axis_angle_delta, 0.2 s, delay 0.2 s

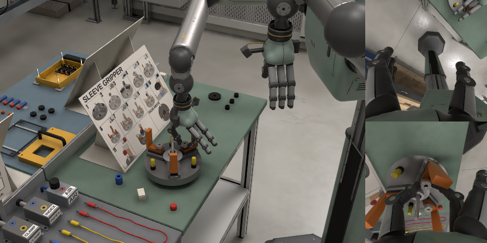R 514 -96 102, -4 2 -100, -82 57 5, 19, tips 0 -20 145, 23 99 133, 0 17 146, -23 98 133. L 311 131 439, 0 0 -100, 0 -100 0, 126, tips 0 76 145, 23 -74 147, 0 -74 147, -23 -74 147. Base. Camera 697 1176 1119, -11 -80 -59, -99 14 -1

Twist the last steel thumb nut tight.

right position: 0.0 0.0 0.0; rotation: -0.01 0.00 -1.00 42.6; gripper: 0.4; thumb: 0.0 1.0 -0.4; index: 0.0 -1.0 0.7; middle: 0.0 -1.4 -0.5; ring: 0.0 -1.0 0.7
left position: 0.0 0.0 0.0; rotation: 0.19 0.98 -0.01 0.1
base: 0.0 0.0 0.0
